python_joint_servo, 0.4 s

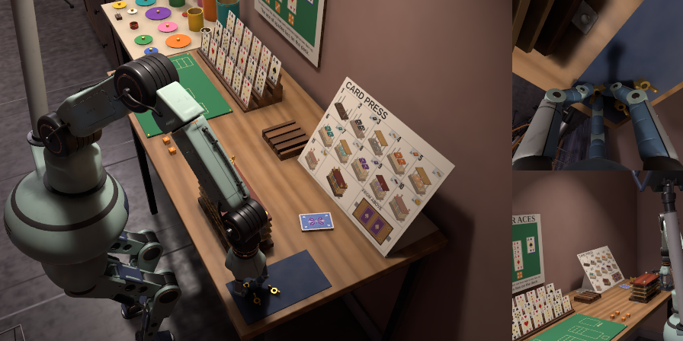R joints 62 40 92 13 45 8, 227 -488 19, 0 0 -100, 19 -98 0, 11, tips 0 -15 146, 12 8 146, -10 6 146. Torso joints 227. Base. Camera -50 -1092 1079, 32 63 -71, 89 -45 0
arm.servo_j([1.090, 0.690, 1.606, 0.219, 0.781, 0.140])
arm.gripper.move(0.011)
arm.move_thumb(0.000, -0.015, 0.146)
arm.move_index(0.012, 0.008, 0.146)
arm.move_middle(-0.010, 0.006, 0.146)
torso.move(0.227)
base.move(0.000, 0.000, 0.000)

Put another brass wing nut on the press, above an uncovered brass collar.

arm.servo_j([1.093, 0.670, 1.605, 0.215, 0.802, 0.142])
arm.gripper.move(0.000)
arm.move_thumb(0.000, -0.006, 0.142)
arm.move_index(0.001, 0.000, 0.140)
arm.move_middle(-0.001, 0.001, 0.141)
